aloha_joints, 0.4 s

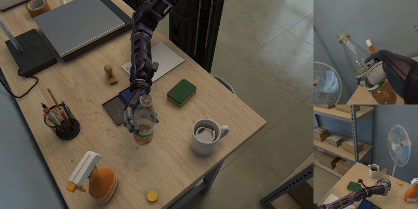R joints -34 28 49 103 -21 -8 132, 321 -588 1028, 98 -8 -20, -1 -95 31, 48, tips 16 12 104, 17 74 106, 3 71 105, -10 70 102, -23 69 91. Torso joints 737. Camera 614 -729 1601, -47 29 -83, 59 80 -6
[-0.594, 0.491, 0.847, 1.803, -0.363, -0.133, 2.296, 0.60, 0.016, 0.012, 0.104, 0.017, 0.074, 0.106, 0.003, 0.071, 0.105, -0.010, 0.070, 0.102, -0.023, 0.069, 0.091, 0.737]

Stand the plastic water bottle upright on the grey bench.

[-0.519, 0.396, 0.865, 1.752, -0.333, -0.065, 2.318, 0.41, 0.017, 0.057, 0.085, 0.017, 0.055, 0.105, 0.004, 0.053, 0.101, -0.010, 0.065, 0.101, -0.023, 0.067, 0.092, 0.737]
